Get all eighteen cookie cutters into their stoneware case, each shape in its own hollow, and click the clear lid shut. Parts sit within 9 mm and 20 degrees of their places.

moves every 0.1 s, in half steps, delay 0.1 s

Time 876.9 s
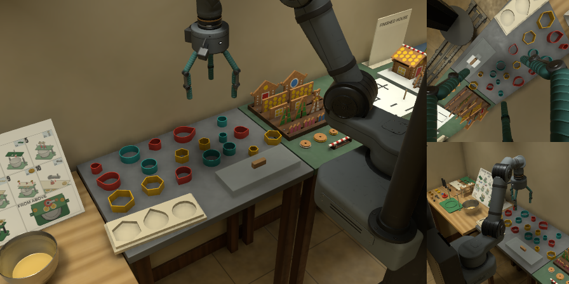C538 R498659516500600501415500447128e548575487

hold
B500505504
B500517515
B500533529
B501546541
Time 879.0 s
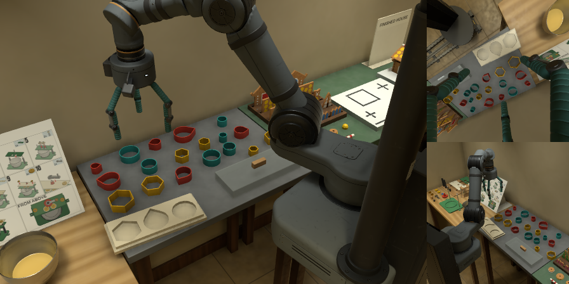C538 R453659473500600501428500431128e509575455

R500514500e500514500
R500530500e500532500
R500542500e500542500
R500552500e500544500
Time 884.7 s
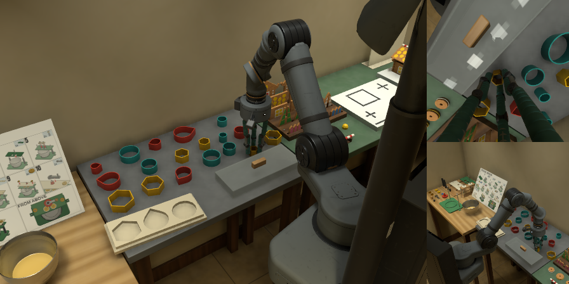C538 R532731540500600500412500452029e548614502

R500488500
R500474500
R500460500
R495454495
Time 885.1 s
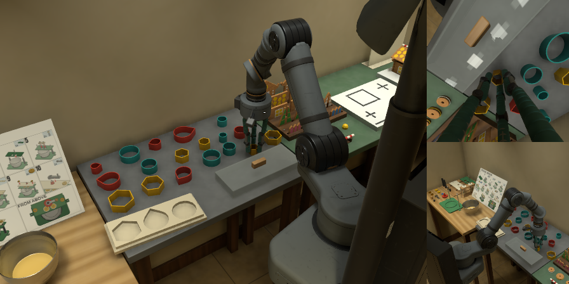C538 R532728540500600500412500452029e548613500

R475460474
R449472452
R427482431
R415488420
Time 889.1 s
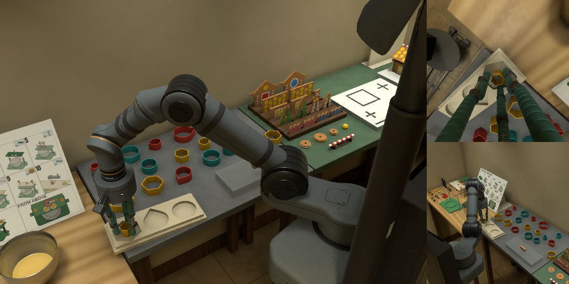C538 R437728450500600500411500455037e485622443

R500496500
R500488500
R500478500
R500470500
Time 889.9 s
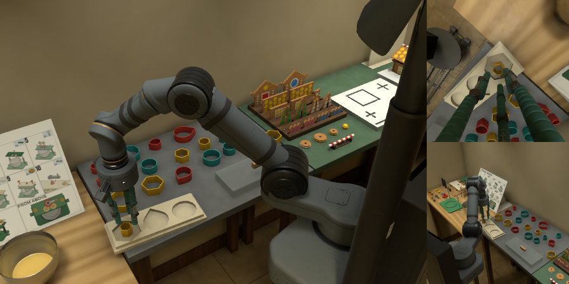C538 R439721455500600501410500456037e489618445

R553492602500508500500
R554496606500506500500
R554498606500508500500
R554500606500508500500
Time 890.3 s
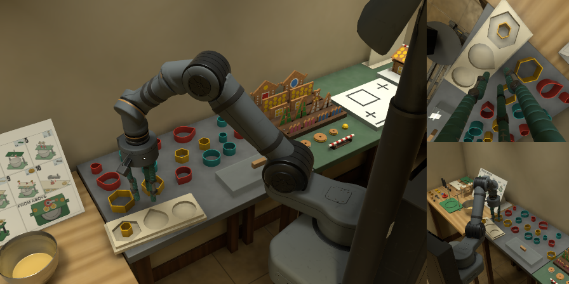C538 R450719477500600500408500461040e497615457

R554500606500508498500
R554500606500508498503
R554502606500508500500
R556502607500508500500
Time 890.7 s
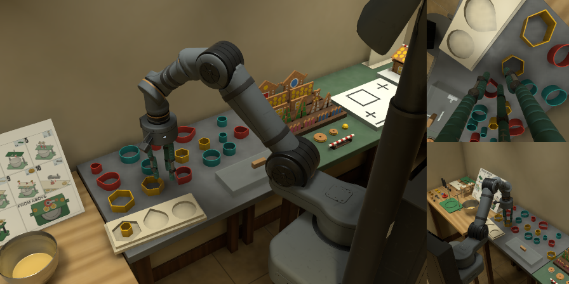C538 R464719503500600499405500468043e506616474

R554502606502508500500
R552504606502508500500
R552506606500508500500
R554508606500506500500
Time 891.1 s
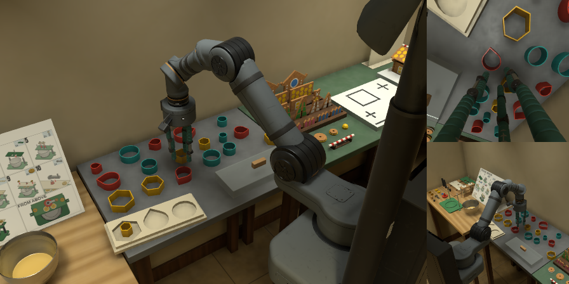C538 R476720525500600499404500473043e513621488

R555510604502506500503
R552510600502508500500
R543512585502506500500
R529516562500504500500
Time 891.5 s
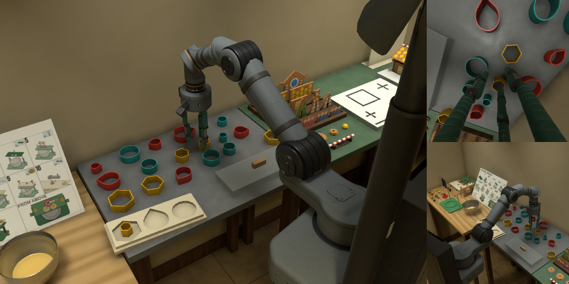C538 R486722545500600499402500478046e518627499

R515514534
R505506513502502500500
hold
hold
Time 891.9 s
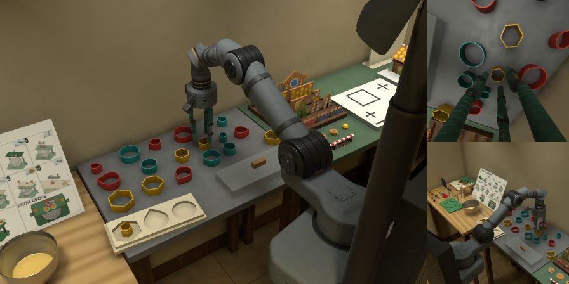C538 R489724551500600499402500480046e520633505

R500500500
R500506500
R502512502
R502520502
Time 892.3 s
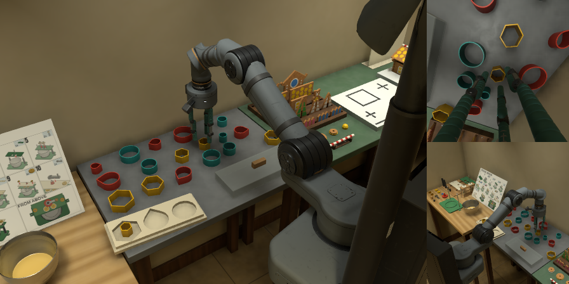C538 R489725551500600500402500480046e520633504

R502524502
R500524500
R500518500
R500510500502500500488
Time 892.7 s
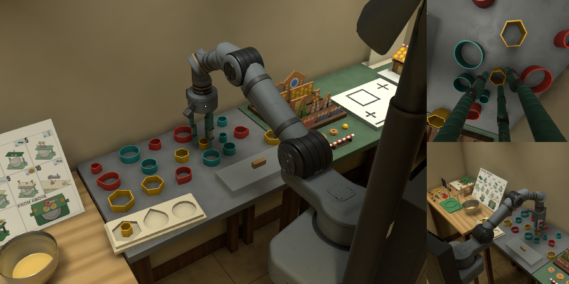C538 R489729551500600499402500480046e520635506

R500504500
hold
hold
hold
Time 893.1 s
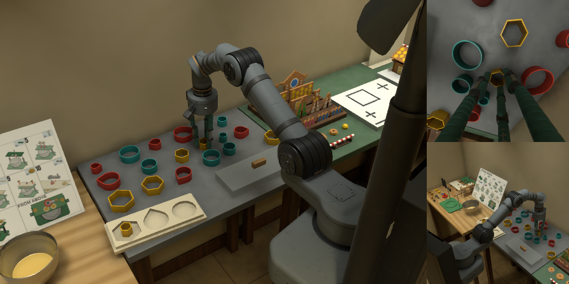C538 R489730551500600500402500480037e520635505

hold
R500494500
R500482500
R500466500
R500454500
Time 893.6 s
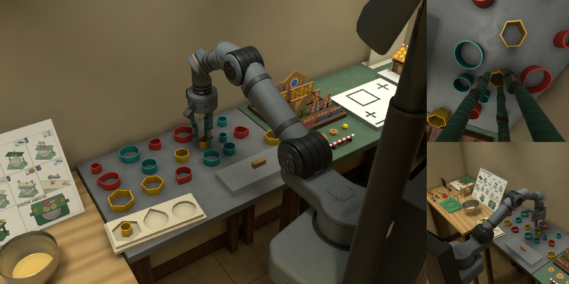C538 R489727551500600500402500480037e520633505

R491456484
R477466454498496500500
R462478424498494498500
R451484405500494498500
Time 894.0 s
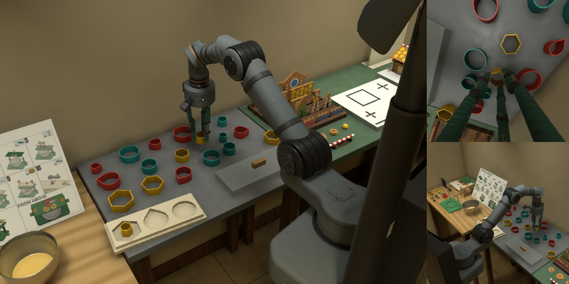C538 R485719543500600500403500477037e518626498

R447488396500492500500
R448492394498492500500
R447494396498492500500
R445494396498492500500
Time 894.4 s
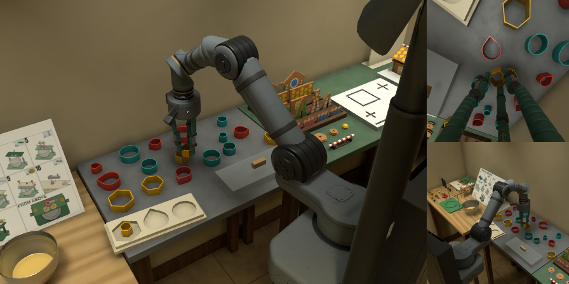C538 R475717523500600500404500473037e514619487

R445494396500492498500
R448496394500492498500
R447498396498492500500e473492445
R447498396498492500500e475496447
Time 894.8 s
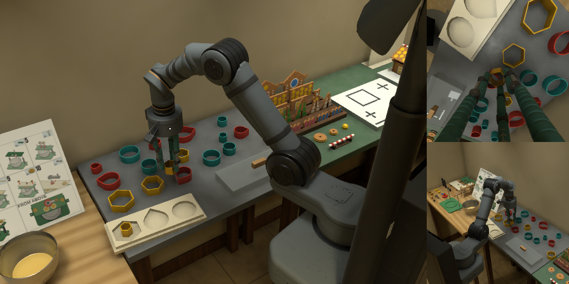C538 R463716500500600501406501467037e507615473

R447498396498492500500
R446500394498492500500
R446502394500492500500
R447504396500490502500
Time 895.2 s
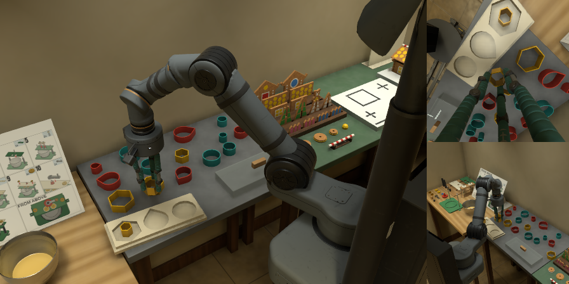C538 R451716478501600500408501461037e500614461

R449504398500492502500
R450506403498492500500
R457510417498494500500
R468512442500496500500
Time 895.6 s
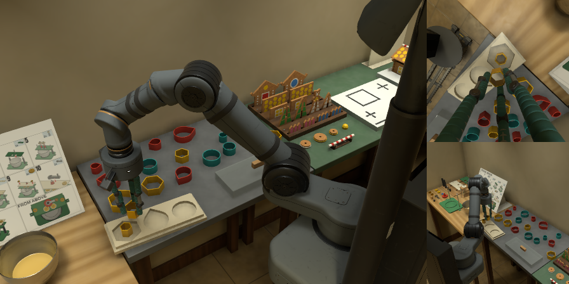C538 R439718454501600500411501455037e491617446

R483510467500496502500
R492504488500498502500
hold
hold
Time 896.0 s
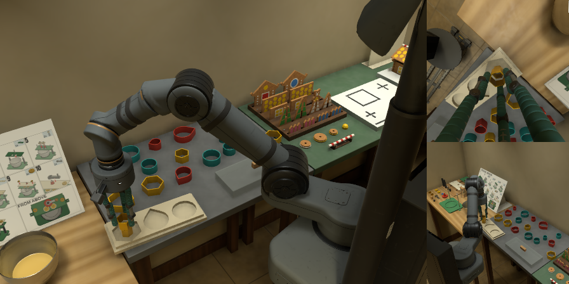C538 R437719450500600500411500454037e489618443

hold
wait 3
R500506500500502500500
R500512500500504500500
R500514500
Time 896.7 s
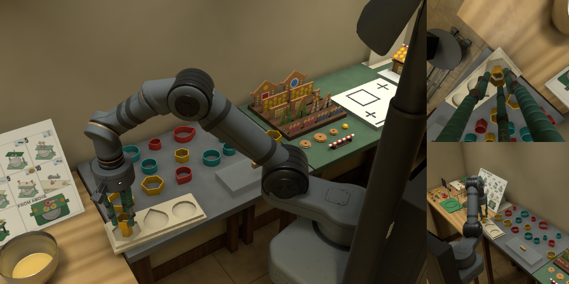C538 R437720450500600500411500455037e488619443

R500516500
R500522500
R500526500
R500524500
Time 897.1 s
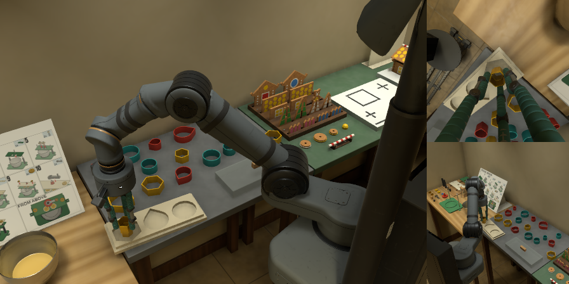C538 R437723450500600500410500456037e487620443

R500518500
R500512500
R500508500500500500508
hold
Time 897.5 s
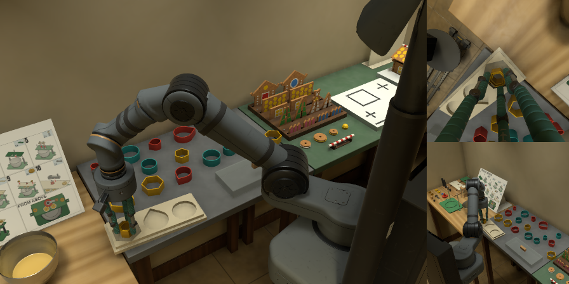C538 R437727450500600500410500455037e486622444

hold
hold
hold
R500492500
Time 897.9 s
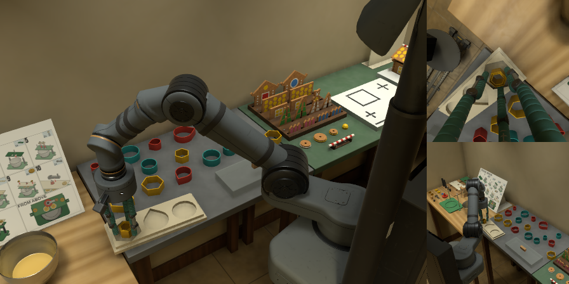C538 R437728450500600500410500456045e486622444

R500482500
R500474500
R501470504
R510472527500504500500
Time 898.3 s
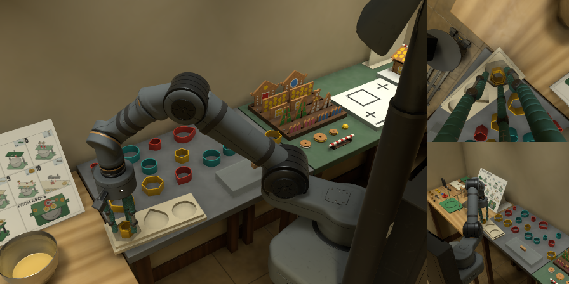C538 R437724450500600500410500456045e487621443

R522478556500508500503
R534486585500512500500
R540492605500514500500
R544494614500516500500
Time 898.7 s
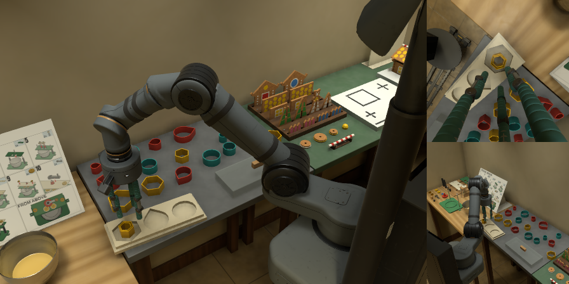C538 R441720461500600500408500460048e492617450

R546498615500516500500
R547500613500514500500
R544502614500514500504
R544502614500516498500
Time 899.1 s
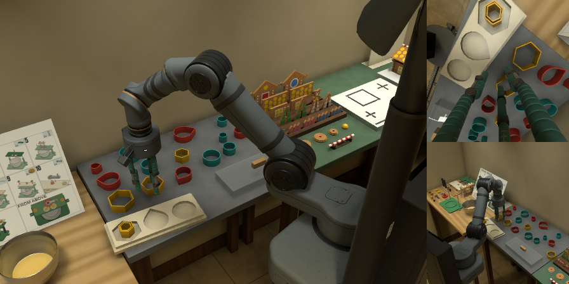C538 R451719486500600500404500471048e498617464

R544504614500516498504
R544506614500516500500
R544508614502516500500
R543510612502514500500
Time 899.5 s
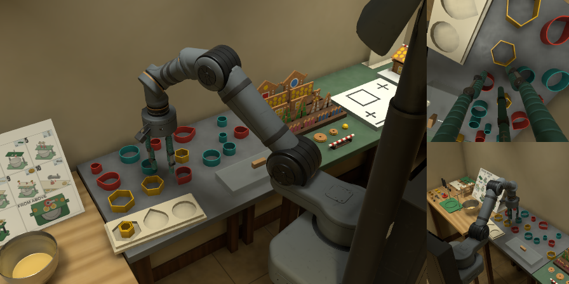C538 R461720510501600499402500482053e504621479

R541512603502512500500
R532516579502510500500
R521518552502508500500
R507510524
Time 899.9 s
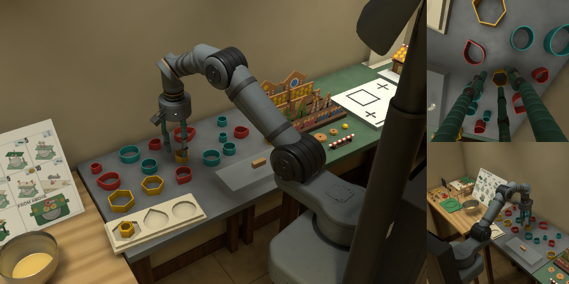C538 R470723533500600499400500493053e509630493

hold
R500500500
hold
R500502500
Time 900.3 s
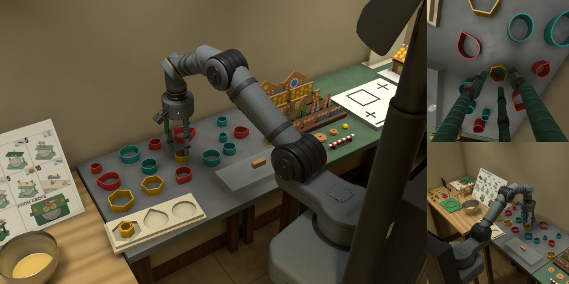C538 R471724535500600500400500494053e509631494

R498508500
R498516500
R498524500
R500526502
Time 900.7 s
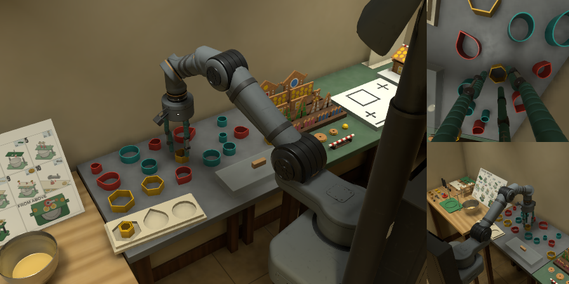C538 R471726535500600500400500494053e508632494

R500522502
R500516500500500502489
hold
hold
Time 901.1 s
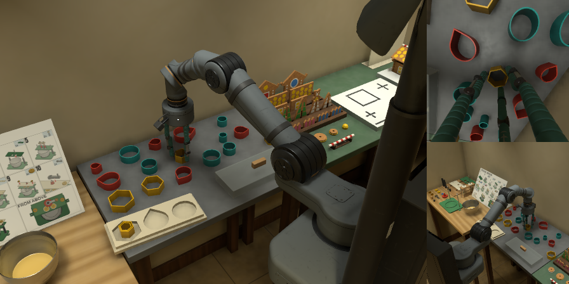C538 R471730535500600500400500494053e508634495

hold
hold
hold
hold
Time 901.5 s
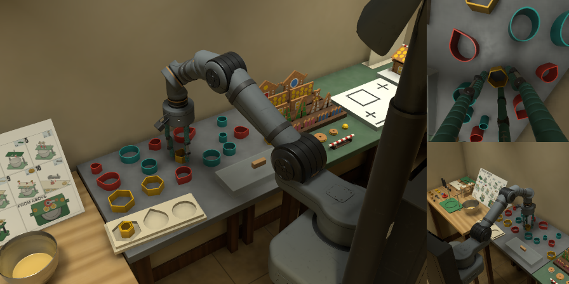C538 R471730535500600500400500494051e508634495

hold
hold
R500488500
R500474500
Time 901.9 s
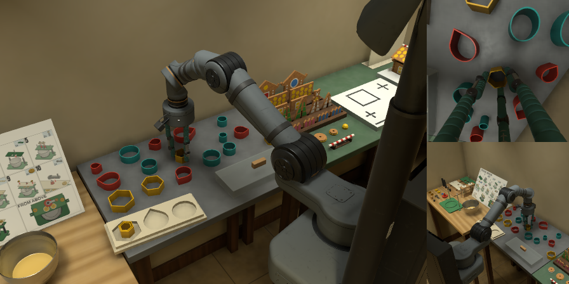C538 R471730535500600500400500494045e508633495

R500460500
R499452496
R487458468500496498500
R474470435500490498500
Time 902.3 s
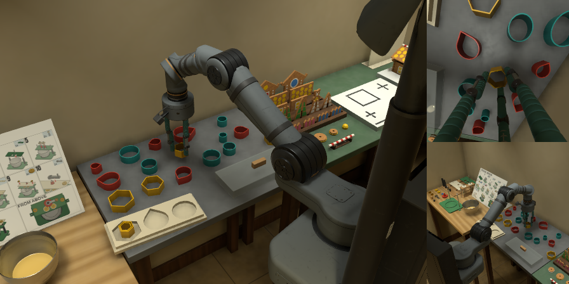C538 R470721534499600500400499493045e509628492

R464480406500486498500
R458486392498486500500
R457490388498486500500
R458492386498484500500
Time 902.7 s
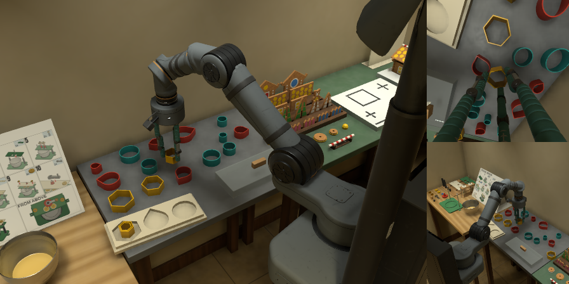C538 R463718517500600501401500485045e506622482

R456494386498484500500
R455496388500484500500
R455496388500484500500
R455498388498484500500
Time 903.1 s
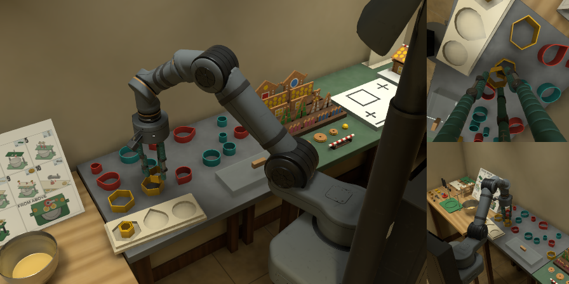C538 R452716490500600501404500472045e499616464

R455500388498484500500
R457502388500484500500
R459504390500486500500
R461508399498486500500
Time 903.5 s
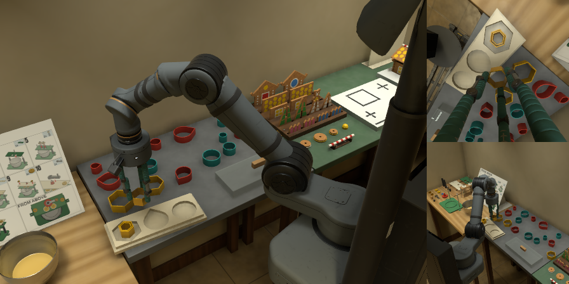C538 R443716465500600500408500461045e493616450

R470512424498490500500
R480514451500494502500
R489508477500496502500
R497502493
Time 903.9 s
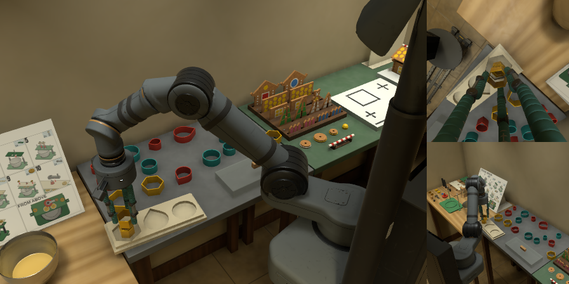C538 R437719450500600500411500454045e489618443

hold
hold
R500504502
R500510502500498500500
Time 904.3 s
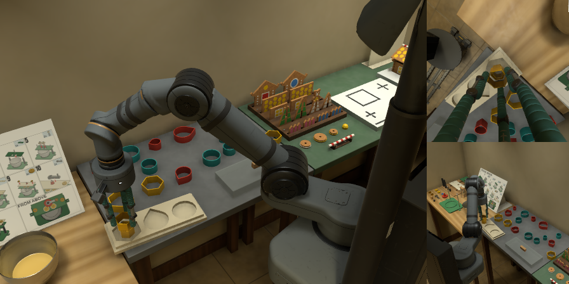C538 R437719450500600500411500454045e489618443

R500516502
R500518500
R502522500
R500524500
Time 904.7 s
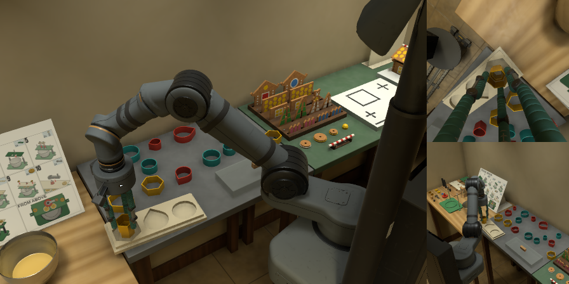C538 R437722450500600500412500453045e487620443

R500522500
R500520500
R500514500
R500508500500500500510
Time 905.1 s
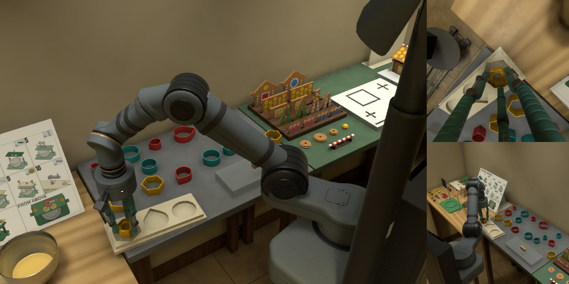C538 R437727450500600500412500453045e486622444

R500504500500500500508
R500502500
hold
R500498500
